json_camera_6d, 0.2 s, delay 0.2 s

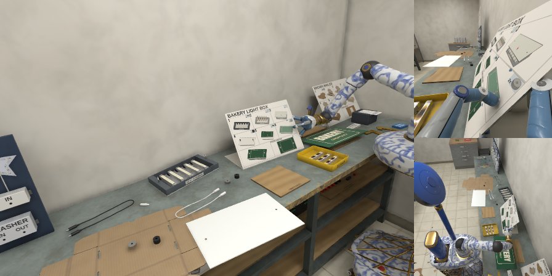R 487 -61 1294, -90 25 -35, -30 20 93, 72, tips 0 18 117, 48 33 146, -45 33 146. Base. Camera 594, -10 -93 -36
{"arm": {"position": [0.487, -0.061, 1.294], "rotation": [-0.304, -0.947, 0.107, -0.300, 0.202, 0.932], "gripper": 0.072, "thumb": [0.000, 0.018, 0.117], "index": [0.048, 0.033, 0.146], "middle": [-0.045, 0.033, 0.146]}, "base": [0.000, 0.000, 0.000]}

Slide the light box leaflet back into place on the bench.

{"arm": {"position": [0.489, -0.056, 1.296], "rotation": [-0.312, -0.944, 0.107, -0.298, 0.204, 0.932], "gripper": 0.074, "thumb": [0.000, 0.016, 0.117], "index": [0.050, 0.034, 0.146], "middle": [-0.047, 0.034, 0.146]}, "base": [0.000, 0.000, 0.000]}
